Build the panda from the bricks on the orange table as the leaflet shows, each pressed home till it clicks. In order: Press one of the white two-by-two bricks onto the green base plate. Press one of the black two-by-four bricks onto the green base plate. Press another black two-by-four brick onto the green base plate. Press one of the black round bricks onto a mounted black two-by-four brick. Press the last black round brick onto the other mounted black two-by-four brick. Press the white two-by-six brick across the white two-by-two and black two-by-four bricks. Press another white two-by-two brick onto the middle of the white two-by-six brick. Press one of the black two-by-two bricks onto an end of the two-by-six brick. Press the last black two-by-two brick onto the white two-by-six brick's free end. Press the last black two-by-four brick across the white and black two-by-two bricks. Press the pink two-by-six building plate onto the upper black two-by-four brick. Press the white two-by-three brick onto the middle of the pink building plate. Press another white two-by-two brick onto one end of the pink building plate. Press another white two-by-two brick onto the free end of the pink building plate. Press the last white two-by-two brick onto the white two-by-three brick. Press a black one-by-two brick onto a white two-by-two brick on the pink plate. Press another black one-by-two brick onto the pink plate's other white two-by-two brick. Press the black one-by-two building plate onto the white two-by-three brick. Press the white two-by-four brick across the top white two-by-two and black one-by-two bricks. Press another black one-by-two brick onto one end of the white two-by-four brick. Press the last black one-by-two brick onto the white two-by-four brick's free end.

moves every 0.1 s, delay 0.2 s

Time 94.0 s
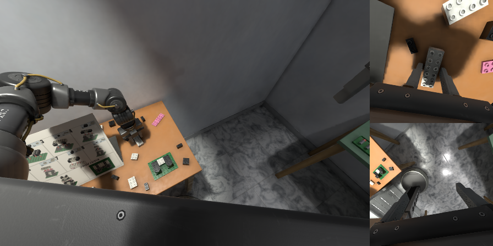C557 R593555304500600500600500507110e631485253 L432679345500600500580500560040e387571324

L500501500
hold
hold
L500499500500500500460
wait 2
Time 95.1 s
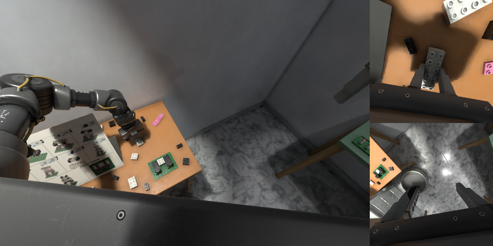C557 R593555304500600500600500507110e631485253 L432680345500600500580500560030e388573324

L511484490500494500500
L520485482500483500500
L526488476500473501500e510502505
L528490474499468501500e514503507
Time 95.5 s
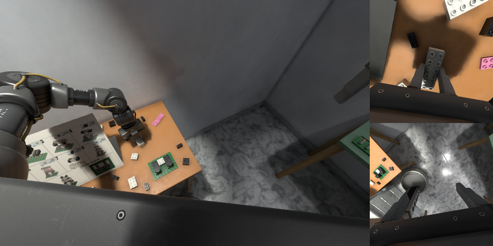C557 R593555304500600500600500507110e631485253 L434676342500600501577499564030e387571324

L529489474499466500500
L528490474499466500500
L528490474500466500500
L528490474500466500500
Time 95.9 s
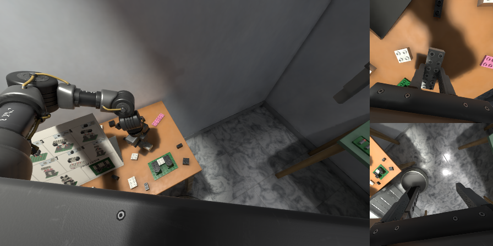C557 R593555304500600500600500507110e631485253 L445672332500600500543500590030e392572326

L529490475500466500500e527501511
L529491474499465500500e532495514
L528492475500466500500e536491515
L527492475500467500500e536491514
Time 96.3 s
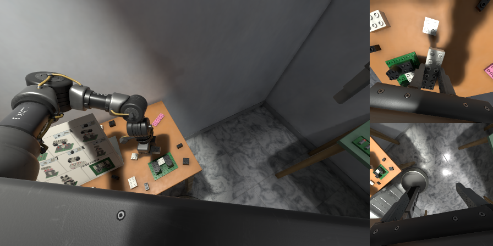C557 R593555304500600500600500507110e631485253 L457668322500600500498500600030e400575329

L522496479500473500500e531497509
L516502485499480500500
L509505491499488500500
hold
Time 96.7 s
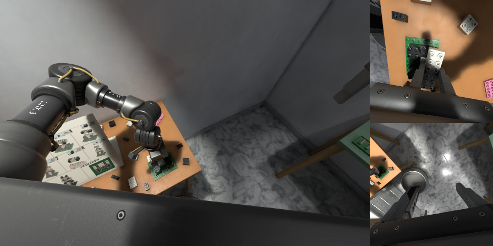C557 R593555304500600500600500507110e631485253 L466666313500600500458500591030e414572334

hold
L500500500
hold
L500501500500499500500
L500508500
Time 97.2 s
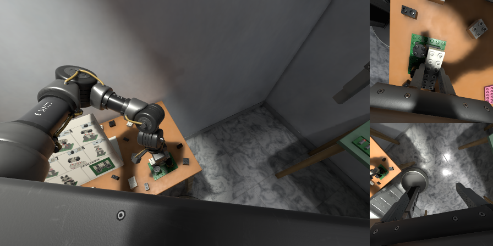C557 R593555304500600500600500507110e631485253 L468667311500600500452500588030e417574334

L499515500
L499517499501499500500
L500513498
L502507498
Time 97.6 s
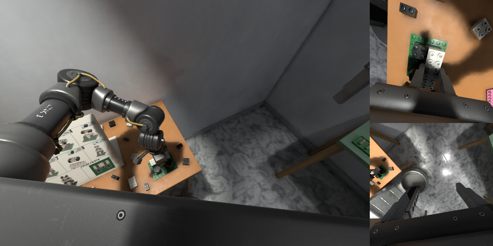C557 R593555304500600500600500507110e631485253 L468672311500600500451500587030e417578333

L503503499
L501501499
L499501499
hold
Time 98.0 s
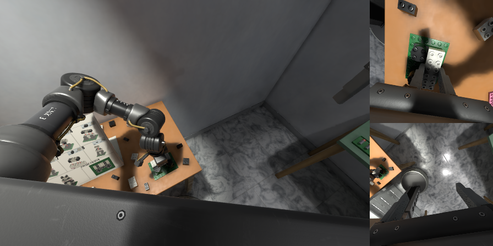C557 R593555304500600500600500507110e631485254 L468673311500600501450499587030e417579333

L501502500
L501510500
L500518500
L500519500
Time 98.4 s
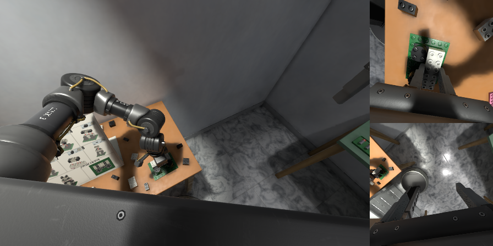C557 R593555304500600500600500507110e631485254 L468673311500600500450499587030e417579333

hold
hold
hold
hold
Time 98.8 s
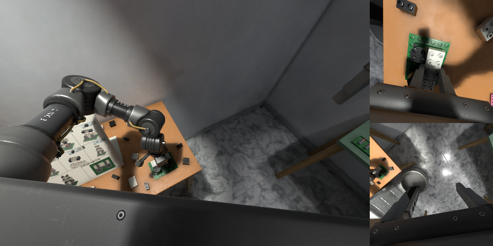C557 R593555304500600500600500507110e631485255 L468675312500600501451499587030e417581333

hold
L499507500
L499501500499500500510
L499500500
hold
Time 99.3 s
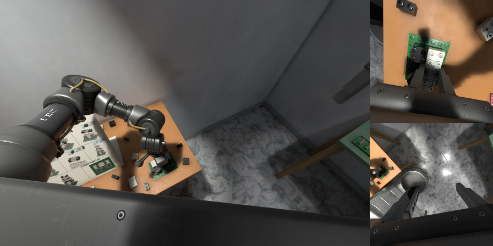C557 R593555304500600500600500507110e631485254 L468675311500600501450499587030e417581333

hold
L500498499
L501489500
L499480500e501484506
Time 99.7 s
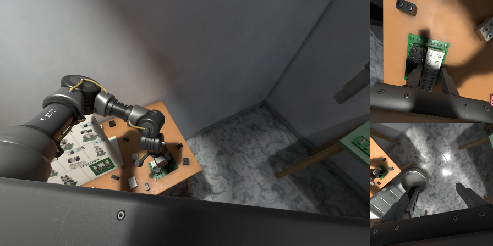C557 R593555304500600500600500507110e631485253 L468675311500600500451500587040e417581332

L493472498500499500500e498473509
L484470494500497500500e493466509
L469477487500489500500e478474502
L455488480500481500500e461488493
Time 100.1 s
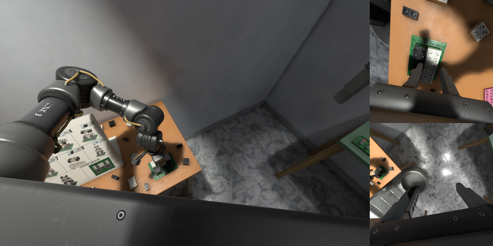C557 R593555304500600500600500507110e631485253 L466666310500600500450500586040e416575334

L447496476499477500500e449498485
L445498477499476500500
L444499477500476500500
L446500476500476500500
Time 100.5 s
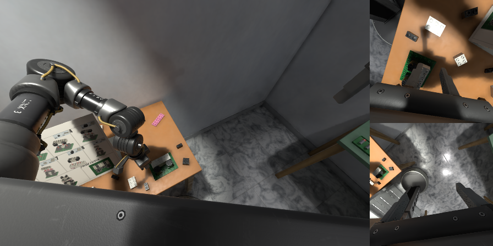C557 R593555304500600500600500507110e631485253 L449661303500600500430500571040e403568332

L446500476500476500500
L446500476500476500500
L445500476500476500500
L446501477500476500500
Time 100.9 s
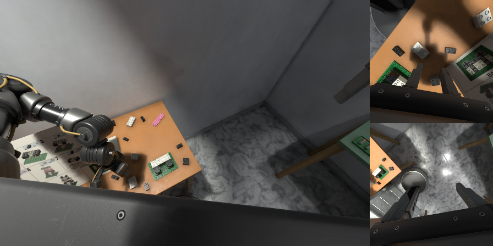C557 R593555304500600500600500507110e631485253 L427661294500600500410500545040e378568319

L446501477500475500500
L446502477500476500500
L446503476500476500500
L447505477500476500500
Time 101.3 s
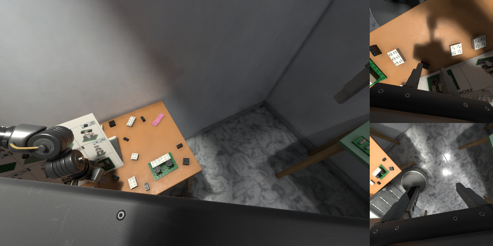C557 R593555304500600500600500507110e631485253 L404661283501600500400500508040e348561283

L449508479500477500500
L453511481500478500500
L460515483500481500500
L470518487500484500500
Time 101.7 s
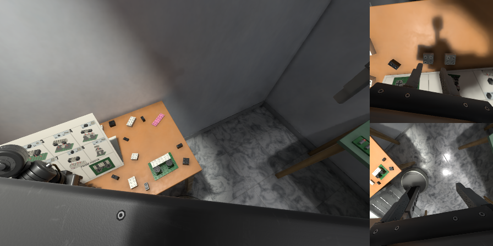C557 R593555304500600500600500507110e631485254 L386664276500600500402500480040e340554261

L482519493500489500500
L491518497500493501500
L497511499500496500500
hold
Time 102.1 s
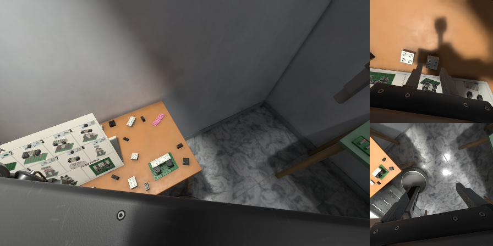C557 R593555304500600500600500507110e631485253 L375671272500600500408500461040e339551253

hold
L501500499
hold
hold
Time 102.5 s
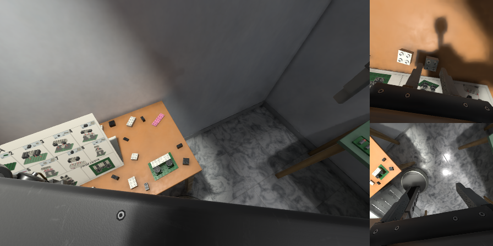C557 R593555304500600500600500507110e631485253 L374673271501600500409501459040e339552254

L501508500500500501500
L501515499
L501517499
L500515500
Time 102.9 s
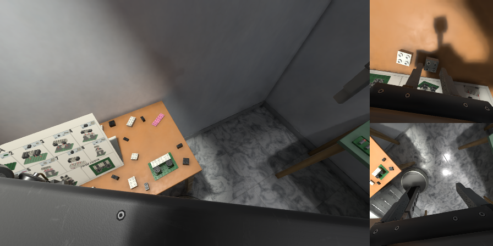C557 R593555304500600500600500507110e631485253 L375676271500600500409500459040e340554257

L500511500
L500507500
hold
hold
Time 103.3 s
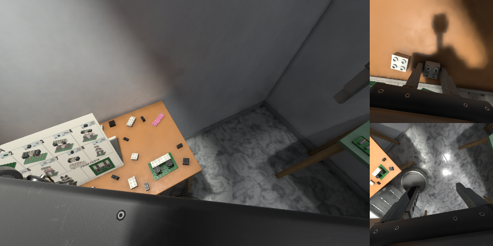C557 R593555304500600500600500507110e631485253 L375680271500600500409500459040e341557261

hold
L501500500500500500460
hold
hold
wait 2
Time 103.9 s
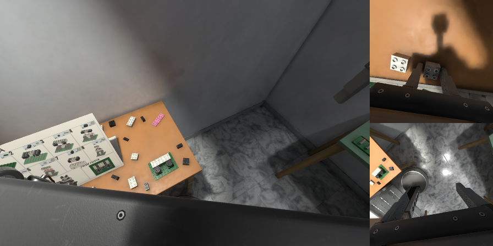C557 R593555304500600500600500507110e631485253 L375681271500600500409500459036e341557261

hold
L501495501
L503486502
L512480505500504500500
L527480511500511500500
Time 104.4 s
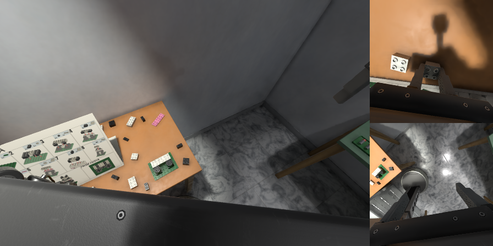C557 R593555304500600500600500507110e631485253 L375680271500600500409500459030e341557261

L541484517500518500500
L550487522500522500500e510521537
L553490524499524500500
L555493524499525500500
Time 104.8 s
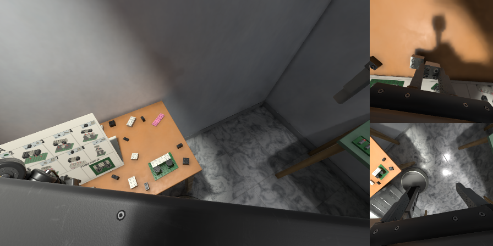C557 R593555304500600500600500507110e631485254 L384673275500600501404500471030e341557263

L554494525500526500500
L554495523500525500500
L555495523500525500500e552522573
L555495524500525500500e561515572
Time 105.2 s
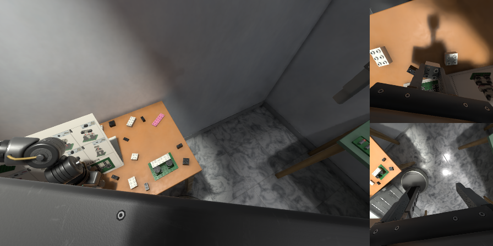C557 R593555304500600500600500507110e631485253 L405670284500600500400500504030e350568284

L555495524500525501500e564511567
L555495524500525501500e566508557
L555496523500525500500e566504547
L555496523500525500500e566495543
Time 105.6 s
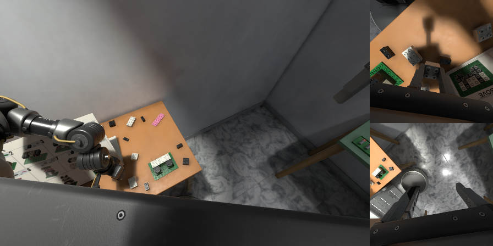C557 R593555304500600500600500507110e631485253 L427668293501600500407500538030e372575311

L553496522500525500500e565488537
L551496522500524500500e559489528
L547497521500522500500e549493519
L541499518500519500500e540498512
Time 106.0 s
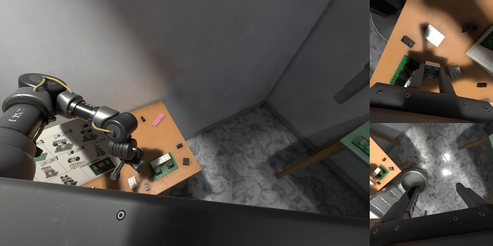C557 R593555304500600500600500507110e631485253 L449666303500600500426500567030e398574329

L531502513500514500500e530499508
L521505509500510499500
L512507505500506499500
L505506502
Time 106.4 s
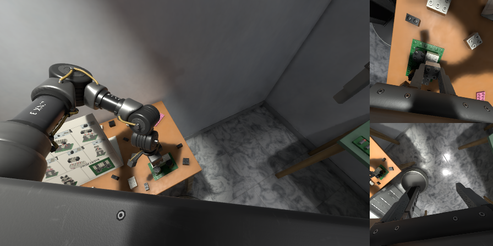C557 R593555304500600500600500507110e631485253 L465665310500600500446500584030e415572334

hold
L500501500
hold
hold
